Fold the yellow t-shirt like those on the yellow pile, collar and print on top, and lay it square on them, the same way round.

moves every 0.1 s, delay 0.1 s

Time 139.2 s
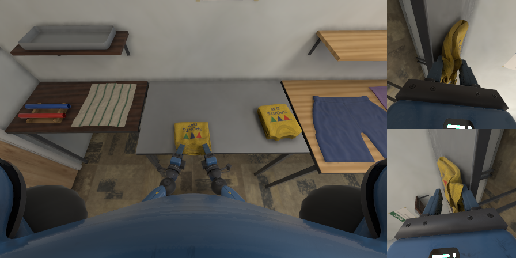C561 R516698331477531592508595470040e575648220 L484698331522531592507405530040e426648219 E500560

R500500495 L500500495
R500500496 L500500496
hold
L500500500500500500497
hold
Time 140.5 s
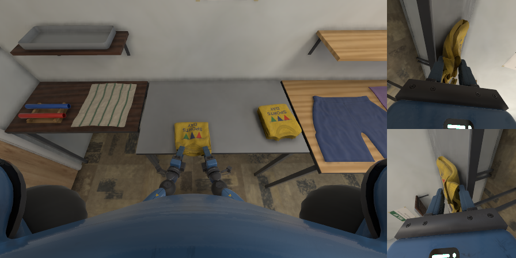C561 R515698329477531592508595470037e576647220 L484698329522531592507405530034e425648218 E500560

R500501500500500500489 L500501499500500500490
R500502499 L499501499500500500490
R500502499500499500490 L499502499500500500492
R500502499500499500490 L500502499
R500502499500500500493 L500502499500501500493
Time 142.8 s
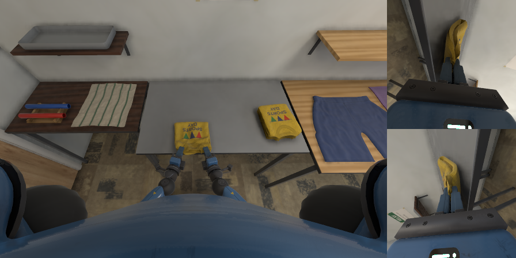C561 R516694331477535591508594466007e575647218 L483693331522534591509406533007e426647216 E500560

R500480509496501499500 L500480509496500501500
R500481511496501499500 L501480510496500501500
R500481512496500499500 L500481512496500502500
R500482513495500499500 L500482513496500502500
R500482514495500498500 L500483513496500501500
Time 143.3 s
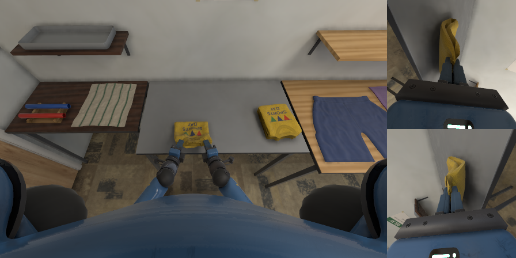C561 R516683337478542588510591459007e571648219 L483683337521542588511409540007e430648217 E500560

R500483514496499498500 L501483514495500501500
R500483514496500499500 L501482515495500501500
R500483515496500499500 L500483515496500501500
R500483515496500499500 L500484515496500501500
R500484515496500499500 L500483515496500501500
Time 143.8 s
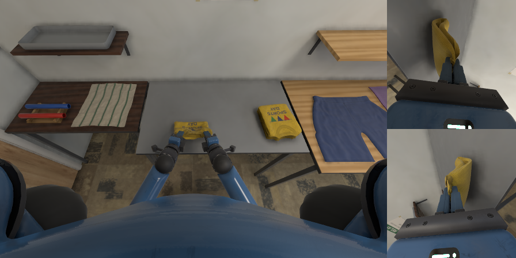C561 R516672346479550584512587451007e564651226 L483672346521550584512413548007e436651225 E500560

R500484516496500499500 L500483515497500501500
R500484516497500499500 L500484516497500501500
R500484516497500499500 L500485516496500501500
R501485516497500499500 L500485516496499501500
R501486516497500499500 L500486516497499501500
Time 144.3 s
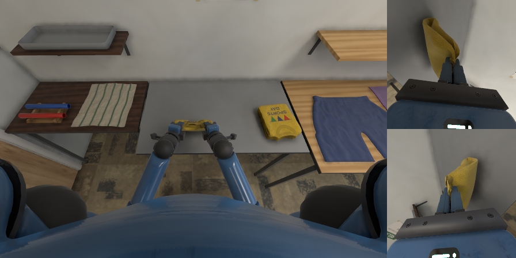C561 R516664354479555581514583447007e558654237 L483665353520555581514417553007e443654236 E500560

R500489514497500499500 L500488513498500501500
R500491511 L500491511498500501500
R500493508498500500500 L500493508
R500494505 L500494505499500500500
R500497502 L500497503499500500500
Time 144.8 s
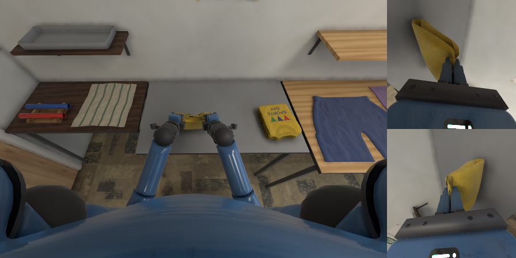C561 R516659360480559578514581443007e554654245 L483659360519558579514419556007e446654244 E500560

hold
hold
R500499500
hold
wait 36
R500497501 L500496501
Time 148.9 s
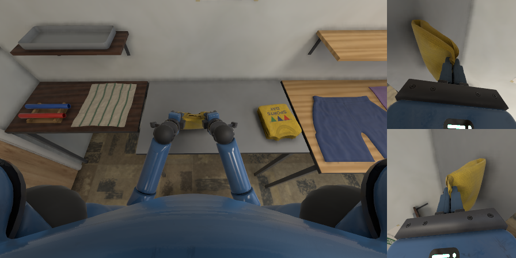C561 R515659361480559578514581443007e554654245 L483659360519559579514419557007e446654245 E500560

R500493503499500500500 L500493502499500500500
R500489505 L500489505
R500486507499500499500 L500487507
R500483510499500499500 L500483510499500501500
R500482512 L499481512498500501500
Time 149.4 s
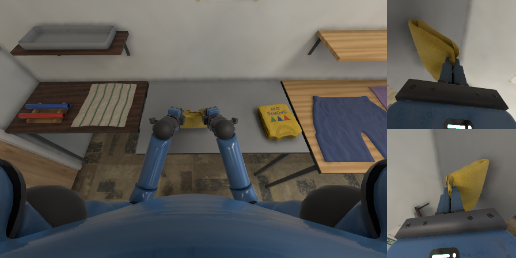C561 R515652364480560578515580442007e552654252 L483652364519560578515420558007e448654251 E500560

R500482514498500500500 L499482514498500500500
R500483515 L500483515498500500500
R500485517499500499500 L500485517
R500487518 L500487519
R500488520 L500488520
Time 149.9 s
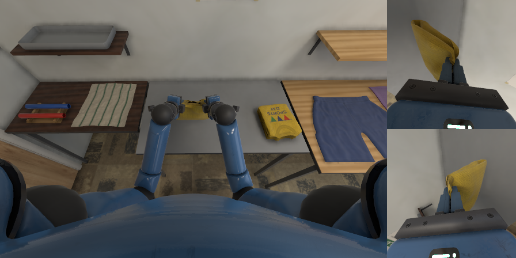C561 R515643374481562576515579440007e548652265 L483643374519562577515421560007e452652264 E500560

R500489522 L500489521
R501490523 L500490523
R501491524 L500492524
R500493524 L500494524
R500495524 L501495524
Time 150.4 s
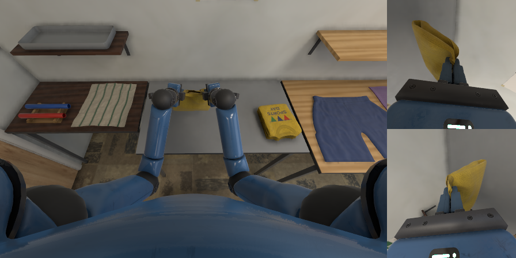C561 R515639386481562576516579440007e545648278 L483639386519562576515421560007e455648277 E500560

R500497524 L501496524
R501498523 L500497524
R501498523 L499498523
R500498524 L500499523
R500499523 L500499523
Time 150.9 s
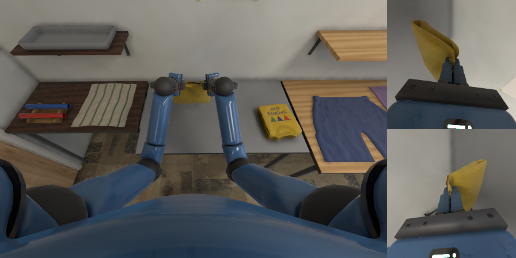C561 R515638401481562576516579440007e543643288 L483638401519562576515421560007e456643288 E500560

R500499522 L500498522
R500499519 L500499519
R501499515 L500499515
R501499511 L500499511
R500499507 L500499507
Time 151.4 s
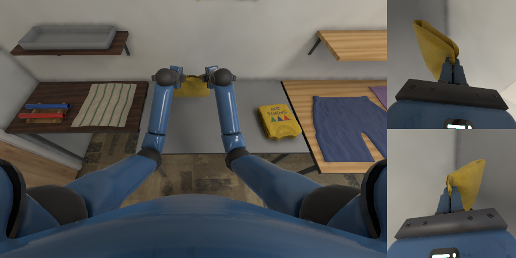C561 R516638410481562576515579440007e543638295 L483638409519562576515421560007e457638295 E500560

R500499503 L500499504
R500499500
hold
hold
hold
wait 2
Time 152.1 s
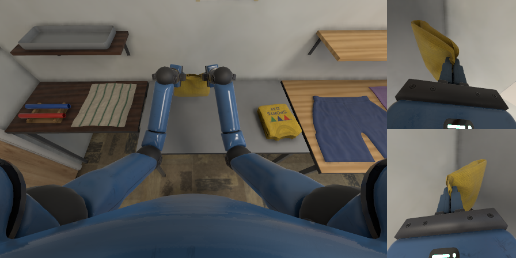C561 R515638410481562576515579440007e543638296 L483638410519561577515421560007e457638296 E500560

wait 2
B500499500
B500495501
B499488501
B499482502
B498476502
B498471503
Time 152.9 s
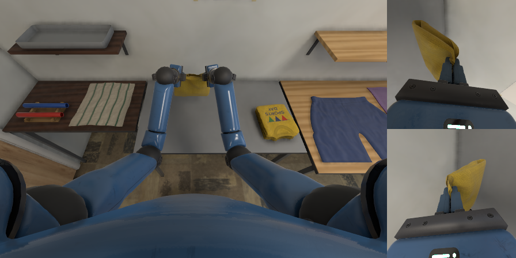C561 R516638410481562576516579440007e543638296 L483638410519561577515421560007e458638296 E500560

B497466503
B497461504
B497457505
L501499499 B497453506
B497449505
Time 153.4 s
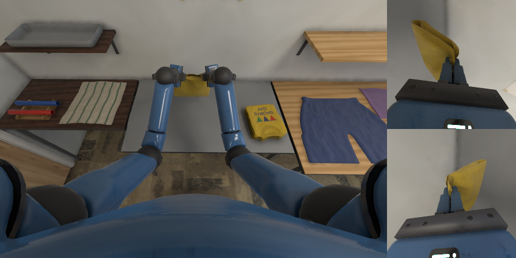C561 R516638410481562576516579440007e540638296 L483638410519561577515421560007e455638296 E500560

B496445505
B496442506
B496440507
B496439507
B496438506
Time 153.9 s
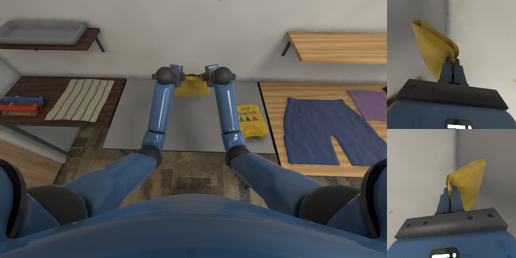C561 R515638411481562576515579440007e542638296 L483638410519561577515421560007e457638296 E500560

B496437506
B496437507
B496437507
B496438506
B496440506
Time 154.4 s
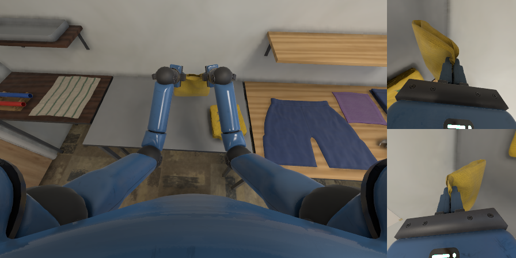C561 R515638410481562576515579440007e542638296 L483638410519561577515421560007e457638296 E500560

B496443506
B496445506
B496448506
B497452505
B497457504
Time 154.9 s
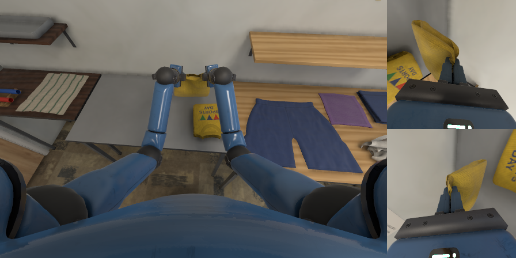C561 R515638411481562576515579440007e542638296 L483638410519561577515421560007e457638296 E500560

B497461504
B498465504
B498470503
B498476502
B499482502
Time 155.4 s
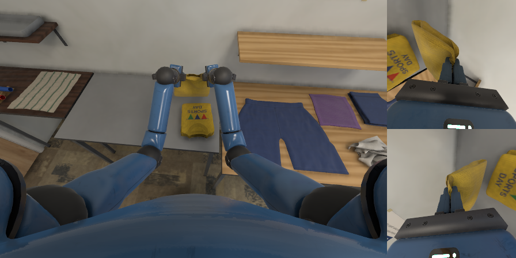C561 R515638410481562576515579440007e542638296 L483638410519562577515421560007e456638295 E500560

B499488502
B499494501
hold
hold
hold
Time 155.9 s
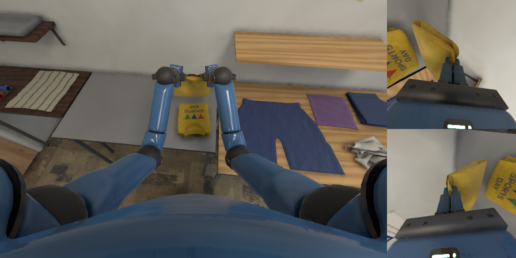C561 R515638411481562576515579440007e543638296 L483638410519561577515421560007e457638296 E500560

hold
hold
R502502499 L502502499
R502504499 L502504499
R502507498500501500500 L502507499500501500500
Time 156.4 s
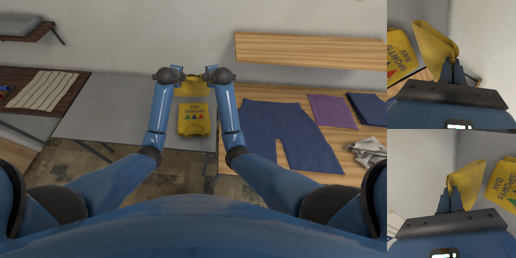C561 R516639410481562576515579440007e543638296 L484639410519561577515421560007e457638295 E500560

R503509498500502500500 L502509499
R503511497500502500500 L503511498500502500500
R504512495500502500500 L504512497
R504512494 L504512497499502500500
R504510493500502500500 L504511496
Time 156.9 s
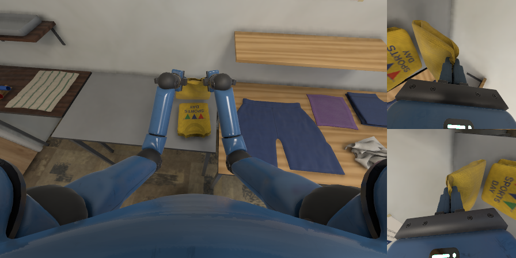C561 R518645408483561577513579440007e544641292 L486645409522562576517421559007e457640293 E500560

R503509491 L503509493500501500500
R501508489 L502507490
R500506487 L501505487501500500500
R500505484501500500500 L500505485
R500504483 L500505483
